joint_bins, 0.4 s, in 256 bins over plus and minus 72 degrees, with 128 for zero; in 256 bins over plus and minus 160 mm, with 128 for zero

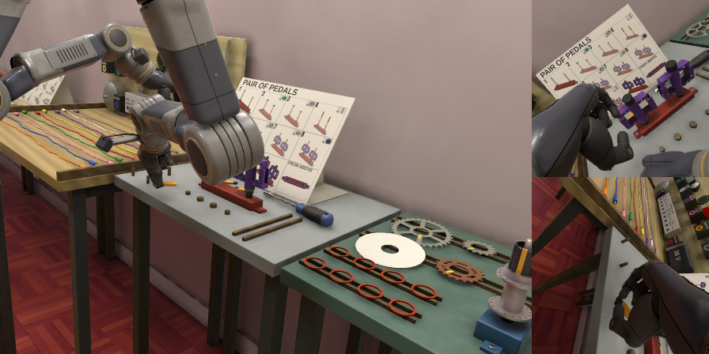R joints 40 21 -114 93 -5 -46 11, 325 93 30, 30 -5 -95, 36 93 6, 3, tips 18 34 106, 18 58 107, 7 45 63, -11 43 56, -22 42 51. L joints 38 -21 -39 125 10 -64 -20, 392 92 174, 16 -19 -97, -95 25 -21, 12, tips 17 -28 106, 18 -66 107, 6 -44 74, -10 -40 66, -22 -39 60. Torso joints 693. Base. Camera -272 -741 390, 73 61 -30, 66 -74 9

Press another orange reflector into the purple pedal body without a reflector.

158 142 100 154 133 129 154 0 128 131 127 128 126 127 128 128 128 128 128 128 128 128 128 128 128 128 128 128 128 128 33 128 128 128 128 128 128 128 128 128 128 128 128 128 128 128 128 128 128 128
